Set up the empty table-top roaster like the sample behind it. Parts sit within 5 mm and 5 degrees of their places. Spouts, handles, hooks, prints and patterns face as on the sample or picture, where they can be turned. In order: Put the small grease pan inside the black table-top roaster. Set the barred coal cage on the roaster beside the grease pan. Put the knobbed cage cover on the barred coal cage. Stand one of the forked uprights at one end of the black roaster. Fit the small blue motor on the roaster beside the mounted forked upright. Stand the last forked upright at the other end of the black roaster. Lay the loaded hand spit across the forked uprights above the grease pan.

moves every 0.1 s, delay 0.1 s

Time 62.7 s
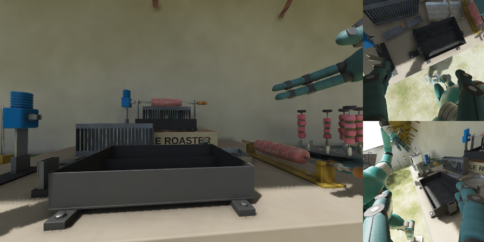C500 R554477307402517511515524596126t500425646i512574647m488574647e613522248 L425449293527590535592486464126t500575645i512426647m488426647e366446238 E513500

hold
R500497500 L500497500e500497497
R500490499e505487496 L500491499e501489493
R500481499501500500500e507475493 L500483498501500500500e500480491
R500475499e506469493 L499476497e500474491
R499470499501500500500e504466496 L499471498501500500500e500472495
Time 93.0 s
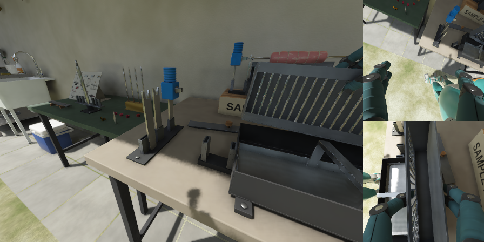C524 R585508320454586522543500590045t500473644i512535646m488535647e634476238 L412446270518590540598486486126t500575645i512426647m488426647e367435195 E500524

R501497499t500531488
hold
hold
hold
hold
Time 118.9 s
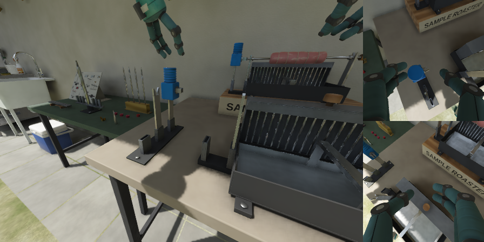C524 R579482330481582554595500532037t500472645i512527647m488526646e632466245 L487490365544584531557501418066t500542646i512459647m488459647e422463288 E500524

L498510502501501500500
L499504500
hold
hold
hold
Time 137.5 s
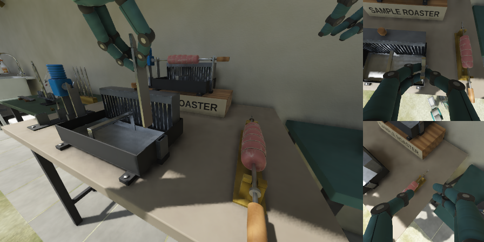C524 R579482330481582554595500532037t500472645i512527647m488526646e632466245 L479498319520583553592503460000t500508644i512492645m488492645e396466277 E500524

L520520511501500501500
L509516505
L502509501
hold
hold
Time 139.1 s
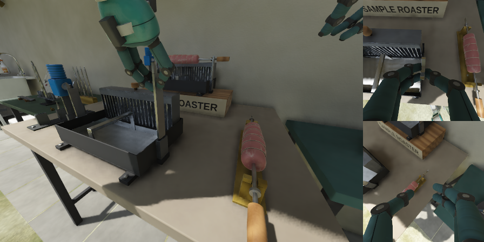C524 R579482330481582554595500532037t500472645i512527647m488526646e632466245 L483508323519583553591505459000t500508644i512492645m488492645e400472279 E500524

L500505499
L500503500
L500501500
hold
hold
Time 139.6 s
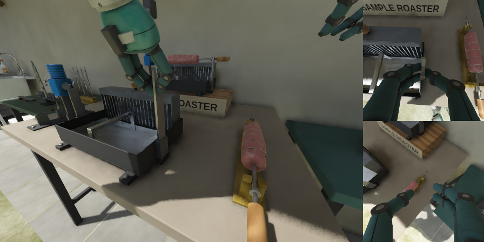C524 R579482330481582554595500532037t500472645i512527647m488526646e632466245 L483510323519583553591505459000t500508644i512492645m488492645e400473279 E500524

hold
L500505500
L500512500
L500520499
L500523499
L500521499
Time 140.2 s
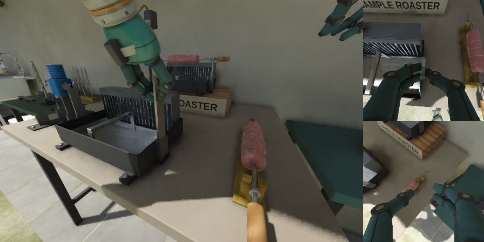C524 R579482330481582554595500532037t500472645i512527647m488526646e632466245 L483517322519583553591505459000t500508644i512492645m488492645e400478279 E500524

L501515500t500480489i500519490m500519490
L501508500t500493497i500507497m500507497
L500504500t500501500i500499500m500499500
Lt500502500i500498500m500498500
Lt500503500i500497500m500497500
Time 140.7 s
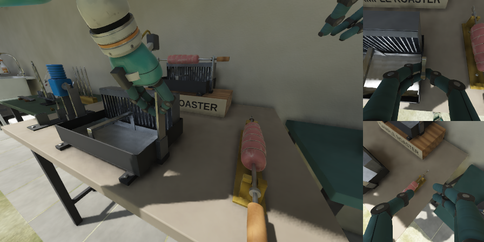C524 R579482330481582554595500532037t500472645i512527647m488526646e632466245 L484523323519583553591505459002t500510644i512491645m488491646e400480278 E500524

Lt500503500i500497500m500496500
Li500497500m500497500
Lt500503500i500497500m500496500
Lt500503501i500497501m500497501
L500499500t500504501i500497501m500497501
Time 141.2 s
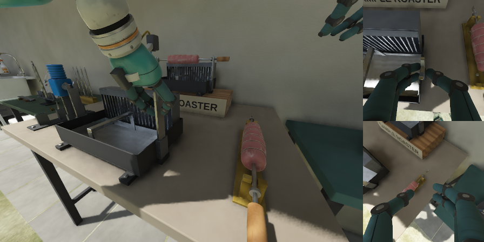C524 R579482330481582554595500532037t500472645i512527647m488526646e632466245 L483523323519583553591505459010t500514644i512487645m488486646e400480278 E500524

L500493500
L500486500
L500479500i500499500m500499500
L501473500
L505466501498500499500
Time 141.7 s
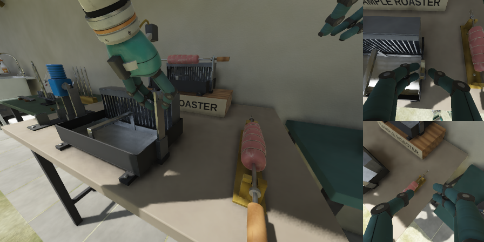C524 R579482330481582554595500532037t500472645i512527647m488526646e632466245 L483518323519583553591505459017t500518645i512484646m488484646e400477279 E500524

L510464503495501499500t500505500i500495500m500495500
L522475505490502498500t500513500i500487500m500487500
L533490506485502497500t500521500i500479500m500479500
L541505506483503497500t500525500i500474500m500475500
L545515504483503497500t500519500m500481500
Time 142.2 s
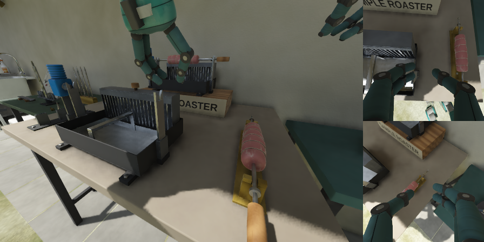C524 R579482330481582554595500532037t500472645i512527647m488526646e632466245 L493504324523589540590496457040t500529645i512472646m488472647e409470284 E500524

L546520502484503497500
L546521501485503497500
L547521500485503496500i500498500
L547521500485502496500
L546521502484502497500
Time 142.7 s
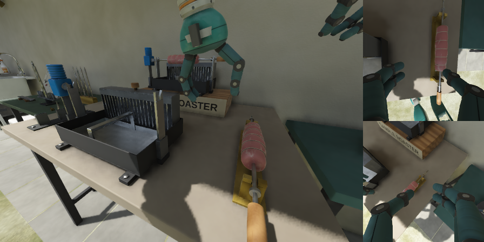C524 R579482330482582554595500532037t500472645i512527647m488526646e632466245 L518514325531595510587476456078t500548645i512453646m488453647e434475290 E500524

L544524502485502497500
L536531502488502497500
L524537502491501498500
L512532502495500499500
L505521501
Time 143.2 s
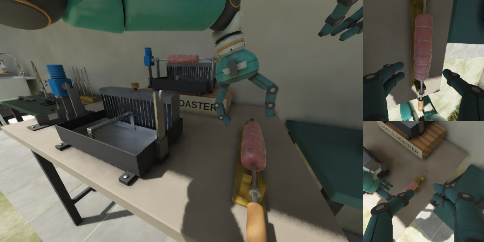C524 R579482330481582554595500532037t500472645i512527647m488526646e631466245 L539529325536592484583461460078t500548645i512453646m488453647e462480286 E500524

L501511501
hold
hold
hold
hold
L503506498500500499500t500497500i500502500m500501500
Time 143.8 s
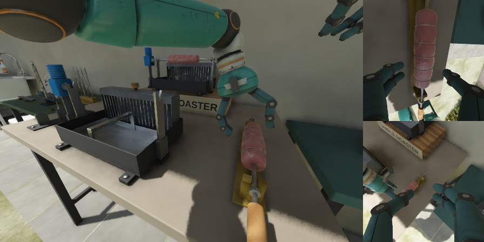C524 R579482330481582554595500532037t500472645i512527647m488526646e632466245 L540535325536592483583460461078t500548645i512453646m488453647e465482285 E500524

L506514495500501498500t500491500i500507500m500506500
L509521494t500498500i500502500m500502500
L510524494500500499500t500492500i500507500m500507500
L509522495t500497500i500504500m500503500
L507516497t500496500i500505500m500505500
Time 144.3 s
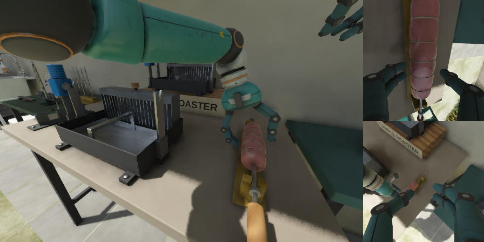C524 R579482330481582554595500532037t500472645i512527647m488526646e632466245 L545545323538591483582458461064t500540645i512460646m488459647e468488282 E500524

L503508499t500496500i500505500m500505500
Lm500505500
L500500500t500492499i500506500m500505499
Lt500499500i500501500m500502500
Lt500497500i500503500m500504500
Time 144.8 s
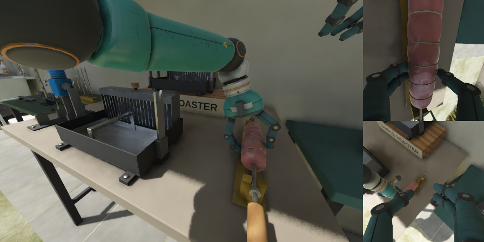C524 R579482330481582554595500532037t500472645i512527647m488526646e632466245 L546547323538591483582458461051t500534645i512465646m488465646e469488282 E500524

Lt500496500i500505500m500510500
Lm500505500
Lt500495500i500501500m500499500
Li500502499m500503499
Lt500490498i500508499m500510498
Lt500483495i500515497m500517496
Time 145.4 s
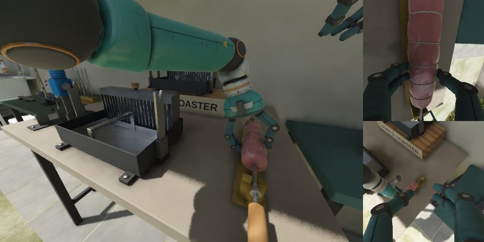C524 R579482330481582554595500532037t500472645i512527647m488526646e632466245 L546547323538591483582458461045t500530646i512467646m488468647e469488282 E500524

Lt500482494i500517496m500518496
Lt500481494i500517496m500518496
hold
L500498500
L500492500
L499483500500499500500
L495471501500496500500
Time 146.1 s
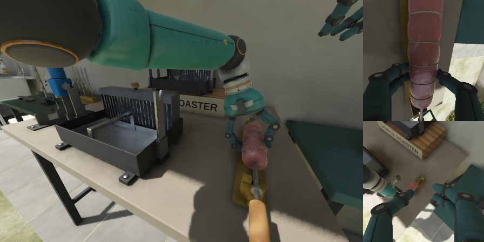C524 R579482330481582554595500532037t500472645i512527647m488526646e632466245 L546545322538591483582458461043t500529645i512469646m488469647e469488282 E500524

L489460502500493500500
L480456503500488500500
L474458503500484500500
L470462503500482500500
L470465503499481500500e461493506
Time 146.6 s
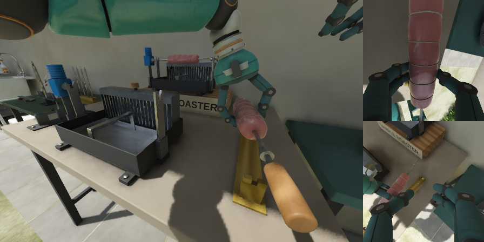C524 R579482330481582554595500532037t500472645i512527647m488526646e632466245 L536525324540591491588459479043t500529645i512469646m488469647e453481288 E500524

L468468503499481499500e463493503
L467471504500482500500
L465471505500482500500
L463475505499482500500
L461477507499482500500
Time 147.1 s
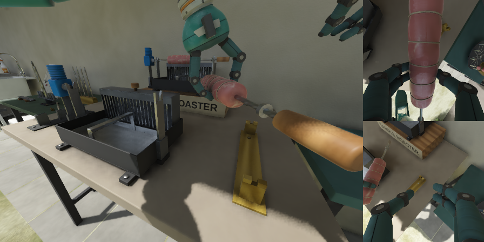C524 R579482330481582554595500532037t500472645i512527647m488526646e632466245 L516508326541591507590458514043t500529645i512469646m488469647e429475289 E500524

L459477507500482500500
L457480507500482500500
L456482508500482500500
L455485509500482500500
L455488509499482501500
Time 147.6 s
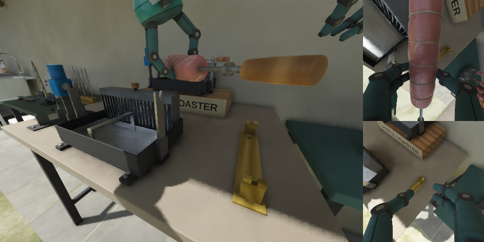C524 R579482330481582554595500532037t500472645i512527647m488526646e632466245 L492497330537591520580458543043t500529645i512469646m488469647e410470284 E500524

L455491509499482501500
L455493509500482500500
L454496509500482500500
L455498509500482501500
L455501509500482501500
